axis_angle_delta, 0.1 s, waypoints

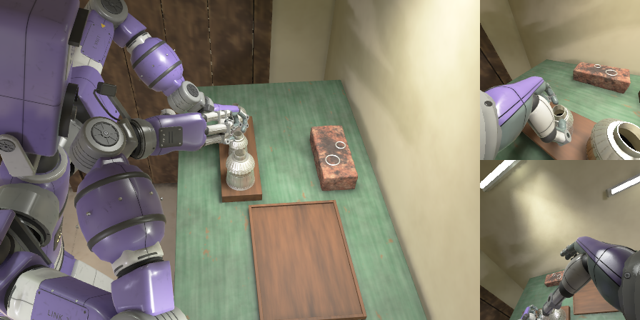R 359 90 491, 8 87 -49, 100 -7 4, 96, tips 15 -12 123, 21 106 124, 4 106 125, -13 107 122. L 406 444 100, 38 -26 -89, -57 -82 0, 22, tips 17 -21 107, 17 -73 108, 6 -44 67, -10 -41 60. Base. Camera 495 -559 1060, -6 69 -72, 100 8 -1

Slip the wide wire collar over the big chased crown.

right position: 0.0 0.0 0.0; rotation: 0.37 0.88 -0.29 0.1
left position: 0.0 0.0 0.7; rotation: 0.01 0.01 1.00 0.9; gripper: 2.9; thumb: -0.2 0.5 0.0; index: -0.1 -0.5 0.0; middle: 0.0 0.1 0.4; ring: 0.0 0.1 0.4
base: 0.0 0.0 0.0
